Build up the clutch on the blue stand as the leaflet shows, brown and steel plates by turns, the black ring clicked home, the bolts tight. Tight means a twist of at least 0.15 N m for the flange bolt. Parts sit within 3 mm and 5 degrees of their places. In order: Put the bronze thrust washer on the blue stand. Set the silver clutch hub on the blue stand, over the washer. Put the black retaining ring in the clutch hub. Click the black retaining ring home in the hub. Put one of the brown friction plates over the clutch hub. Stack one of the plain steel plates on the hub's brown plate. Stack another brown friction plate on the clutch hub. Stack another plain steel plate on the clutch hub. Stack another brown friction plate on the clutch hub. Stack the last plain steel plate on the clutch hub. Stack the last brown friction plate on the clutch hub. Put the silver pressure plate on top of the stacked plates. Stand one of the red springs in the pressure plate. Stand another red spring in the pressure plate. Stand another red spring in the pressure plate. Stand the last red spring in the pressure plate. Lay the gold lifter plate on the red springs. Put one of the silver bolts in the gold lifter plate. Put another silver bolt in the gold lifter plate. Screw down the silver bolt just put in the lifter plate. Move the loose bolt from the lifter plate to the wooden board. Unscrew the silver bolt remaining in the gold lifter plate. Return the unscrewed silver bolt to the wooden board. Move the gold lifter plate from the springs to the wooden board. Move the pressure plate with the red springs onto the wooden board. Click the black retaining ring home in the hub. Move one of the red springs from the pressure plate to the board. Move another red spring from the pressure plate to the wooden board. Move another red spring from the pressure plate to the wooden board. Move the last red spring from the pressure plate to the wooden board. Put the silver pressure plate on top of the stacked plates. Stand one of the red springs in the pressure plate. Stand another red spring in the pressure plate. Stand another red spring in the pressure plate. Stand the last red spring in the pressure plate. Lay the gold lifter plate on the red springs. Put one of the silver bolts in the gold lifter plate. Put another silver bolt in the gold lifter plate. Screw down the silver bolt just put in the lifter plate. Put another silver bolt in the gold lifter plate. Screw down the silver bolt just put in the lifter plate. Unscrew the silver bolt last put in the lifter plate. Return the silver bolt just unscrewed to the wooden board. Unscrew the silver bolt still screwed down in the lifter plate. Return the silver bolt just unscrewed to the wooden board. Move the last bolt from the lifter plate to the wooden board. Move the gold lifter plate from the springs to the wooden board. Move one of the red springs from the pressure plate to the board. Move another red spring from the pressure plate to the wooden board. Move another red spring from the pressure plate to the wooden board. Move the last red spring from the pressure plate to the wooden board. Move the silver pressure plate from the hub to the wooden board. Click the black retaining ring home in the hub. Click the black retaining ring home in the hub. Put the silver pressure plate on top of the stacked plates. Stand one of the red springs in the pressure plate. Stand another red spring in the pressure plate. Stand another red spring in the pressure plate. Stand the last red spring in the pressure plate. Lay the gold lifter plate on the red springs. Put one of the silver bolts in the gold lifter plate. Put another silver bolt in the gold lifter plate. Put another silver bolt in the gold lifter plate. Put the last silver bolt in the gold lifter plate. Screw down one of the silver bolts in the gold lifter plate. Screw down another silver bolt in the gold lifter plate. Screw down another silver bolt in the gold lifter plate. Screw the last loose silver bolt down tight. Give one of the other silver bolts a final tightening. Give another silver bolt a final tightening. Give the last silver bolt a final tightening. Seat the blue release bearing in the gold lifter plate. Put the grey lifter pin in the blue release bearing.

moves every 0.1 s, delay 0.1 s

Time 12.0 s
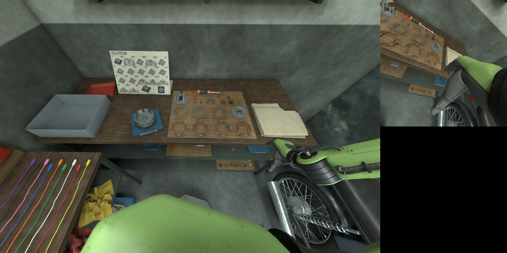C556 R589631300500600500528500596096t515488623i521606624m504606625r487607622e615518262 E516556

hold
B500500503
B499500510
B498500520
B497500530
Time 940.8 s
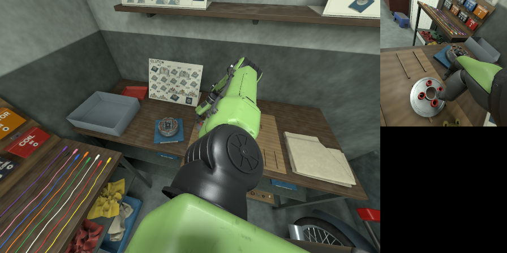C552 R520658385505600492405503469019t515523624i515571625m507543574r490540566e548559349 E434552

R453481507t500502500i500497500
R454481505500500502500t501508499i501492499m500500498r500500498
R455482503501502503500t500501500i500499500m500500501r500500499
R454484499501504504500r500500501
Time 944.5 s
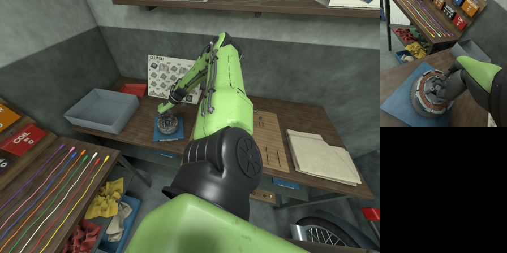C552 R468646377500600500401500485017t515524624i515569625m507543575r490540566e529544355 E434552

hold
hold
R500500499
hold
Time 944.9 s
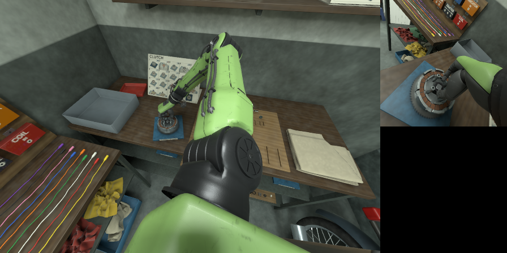C552 R468646377500600500401500485017t515524624i515569625m507543575r490540566e529544355 E434552

hold
hold
R501500500t500506500i500496500
hold
Ri500496500
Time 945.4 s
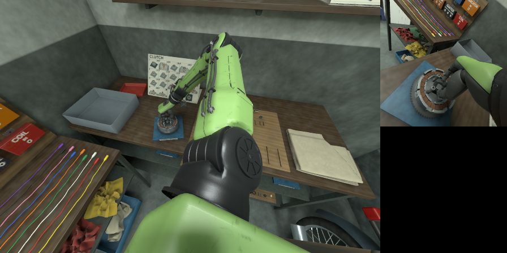C552 R468647377500600500401500485013t515527624i515567625m507543575r490540566e529544355 E434552

Rt500504500i500496500
Rt500503500i500496500
Rt500502499i500497499m500500499
Rt500501500i500499500m499500500
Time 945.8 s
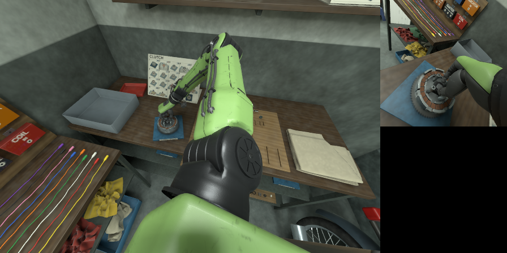C552 R468647377500600500401500484006t515532624i516563625m507543575r490540566e529544355 E434552

Rt500503499i500497499m500500499
Rt500508498i501492498m500500497r500500497
Rt501513496i502487496
Rt500498501i500503501m500500501r500500501
Rt500497501i499504501r500500502
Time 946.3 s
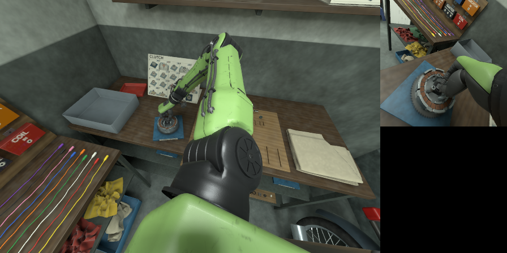C552 R468647377500600500401500485000t516541622i517553623m507543572r490540564e529544355 E434552

Rt499492502i498507502
Ri499503501
hold
hold
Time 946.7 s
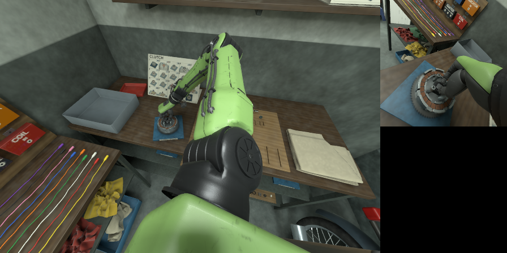C552 R468647377500600500401500485004t515533624i516561625m507543574r490540566e529544355 E434552

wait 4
R500505500e501506500
R500509500e501511500
R499509500e501510500
R500505500500500500500
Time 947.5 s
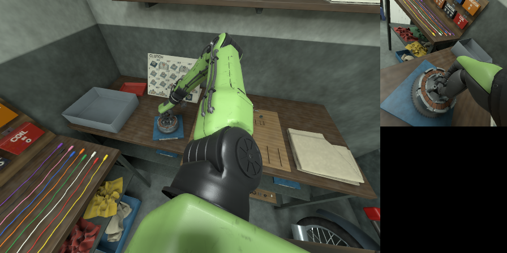C552 R468646377500600500401500485004t515532624i516560625m507543574r490540566e529544355 E434552

Rt500506499i500498500m500500499
Rt501511497i501493498m500500497r500500497
Rt502514496i502489496
Rt501513496i501491497m500500497r500500497
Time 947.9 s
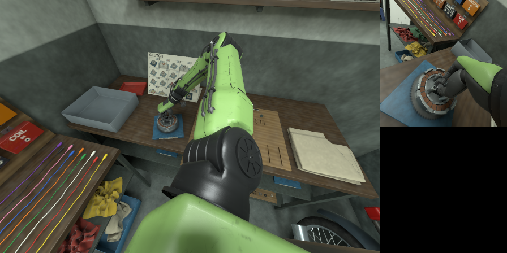C552 R467646377500600500401500484004t515532624i516558624m507543573r490540565e529544355 E434552

R502503500t501511497i501493498m500500497r500500497
R501497500t500499501i499507503m500500502r500500503e501495500
R501489500i498509503m500500502e501488500
R499502500e500499500
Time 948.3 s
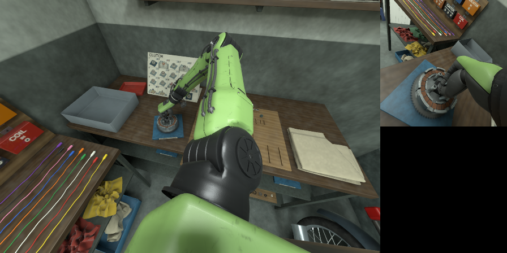C552 R468646377500600500401500485000t515534624i516555624m507543570r490540562e529544355 E434552

Ri500502500m500500502e499510500
hold
hold
R500501501500500500500t500501499
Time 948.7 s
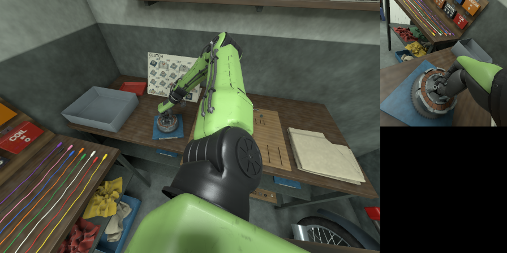C552 R467646377500600500401500484005t515532625i516561625m507543574r490540566e529544355 E434552

R500499501t499501499
R500494501e501494500
R500487500e501487500
R500484499e500484500
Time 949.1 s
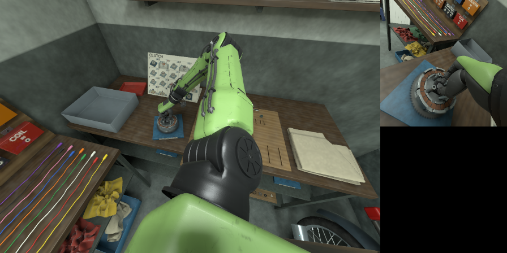C552 R468646377500600500401500485004t515533624i516561625m507543574r490540566e529544354 E434552

R500488499e500489500
R500496499
hold
hold
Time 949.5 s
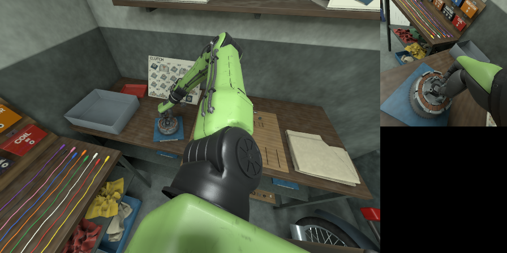C552 R468646377500600500401500484004t515533624i516561625m507543574r490540566e529544355 E434552

hold
hold
Rt500491500i499509500
Rt500486500i499513500
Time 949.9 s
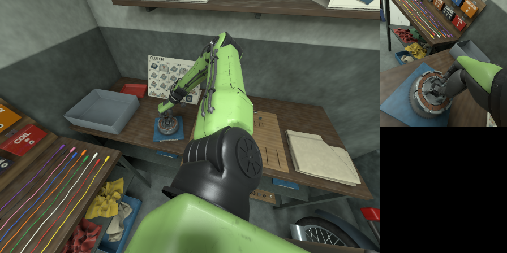C552 R468646377500600500401500484004t515533624i516561625m507543574r490540566e529544355 E434552

hold
Rt500493500
hold
Ri500501500
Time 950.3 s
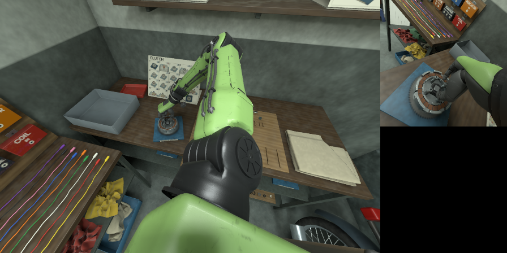C552 R468646377500600500401500484024t515520624i515573625m507543574r490540566e529544355 E434552

hold
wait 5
R500497500
R500491500e500491500
R500483500e500484500
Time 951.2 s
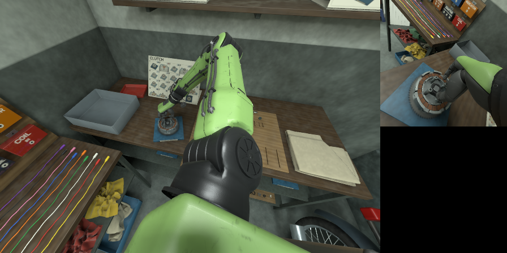C552 R468646377500600500401500484025t515519624i515574626m507543574r490540566e529545354 E434552

R500477499e500479500
R501477499e501478500
R501483499e501483500
hold
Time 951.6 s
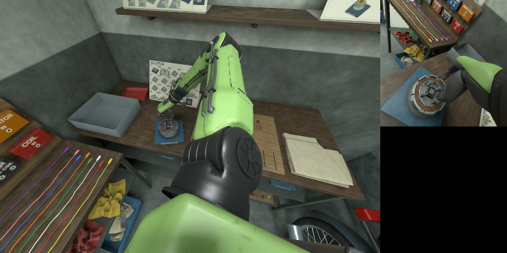C552 R468646377500600500401500484025t515519624i515574626m507543574r490540566e529545355 E434552

R500499500
hold
hold
hold
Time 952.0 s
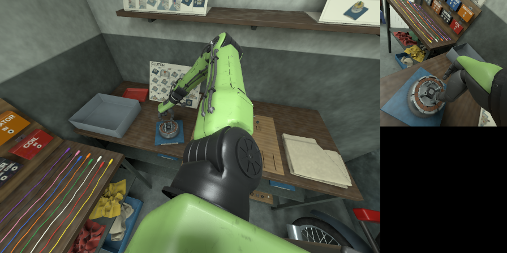C552 R468646377500600500401500484025t515519624i515574626m507543574r490540566e529544354 E434552

R510502504499499500500t500497500i500503500
R522506510498498500500t500496500i500504500
R534511514498498500500
R541513516499498500500
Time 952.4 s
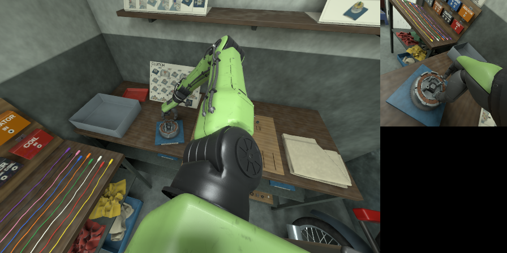C552 R474648380500600498402499483029t515516624i515577626m507543574r490540566e532546355 E434552

R546514514500498500500
R548514511
R549515507500499499500
R550516504
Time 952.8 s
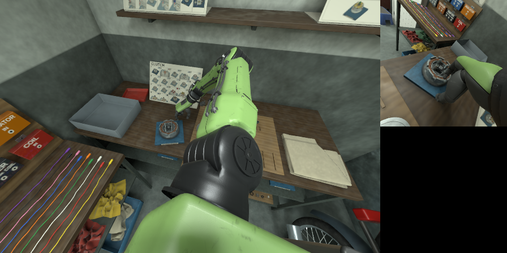C552 R494654386499600497402499480030t515515624i515578625m507543574r490540566e540553352 E434552

R549516501
R548516498
R544516495501500500500
R539516493502501500500
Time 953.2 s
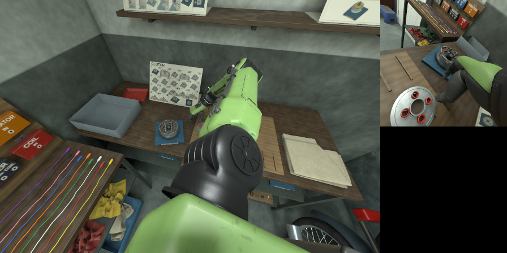C552 R515661385500600497402499480031t515515624i515578625m507543574r490540566e549559349 E434552

R529513492
R519510493501501499500
R511506495
R507504497
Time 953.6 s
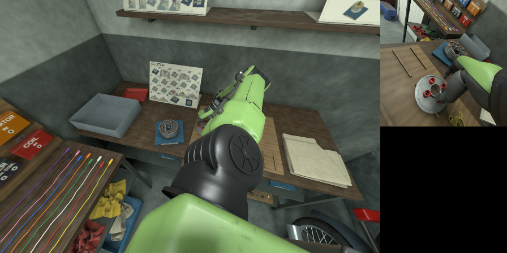C552 R527666383500600499402500481031t515515624i515578625m507543574r490540566e556564345 E434552

R503502499501500500500
hold
hold
hold
hold
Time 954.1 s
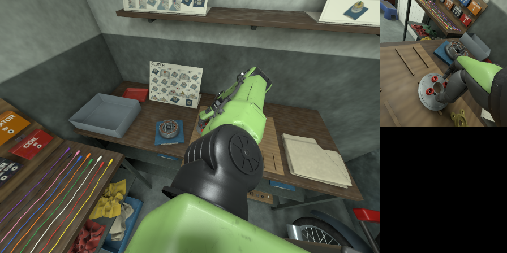C552 R528667382500600500402500481031t515515624i515578625m507543574r490540566e557564344 E434552

hold
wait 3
R500504499e500504500
R500511499e500511500
R501516500e500516500
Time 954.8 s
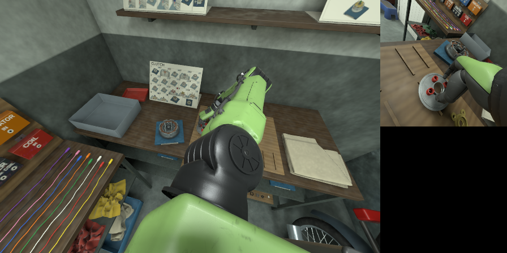C552 R528667382500600500402500481031t515515624i515578625m507543574r490540566e557564344 E434552

R500513501e500514500
R500506501e499507500
hold
hold
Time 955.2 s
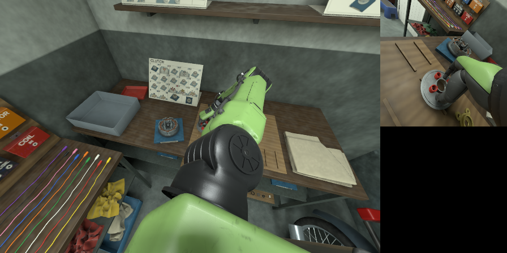C552 R528667382500600500402500481031t515515624i515578625m507543574r490540566e557564344 E434552

hold
hold
Rt500506500i500495500
Rt500505500
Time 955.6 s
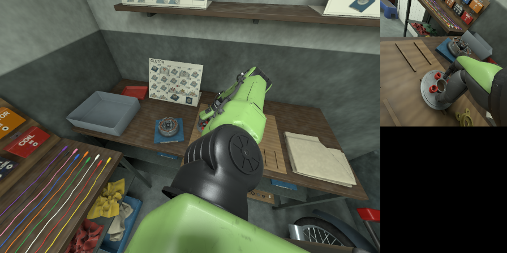C552 R528667382500600500402500481030t515515624i515578625m507543574r490540566e557564344 E434552

Rt501506499i501494499m500500499r500500499
Rt500503500i500496500m499500500r500500501
Rt500503500i500495500
Rt500499500i499500500m500500501r500500501
Rt501505499i501495499m500500499r500500499
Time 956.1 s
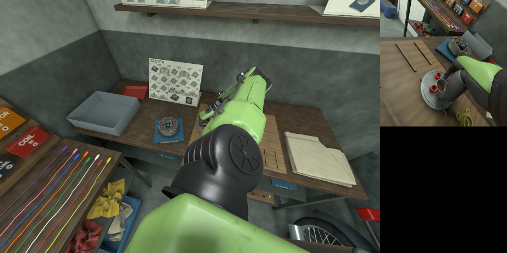C552 R528667382500600500402500481022t515521624i515572626m506543574r490540567e557564344 E434552

Rt501510498i501490497m500500497r500500497
Rt501513498i502487497
Rm500500497r500500497
Rt500514498i501487498m500500497r500500497
Rm500500497r500500497
